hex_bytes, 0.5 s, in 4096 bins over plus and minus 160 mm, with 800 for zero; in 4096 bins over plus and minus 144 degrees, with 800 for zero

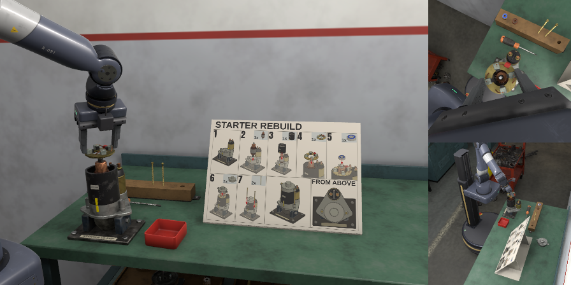R -294 251 894, -23 91 35, 84 0 55, 67. Camera 495, -1 27 96, 100 2 0

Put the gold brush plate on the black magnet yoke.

74F80598080080080079C
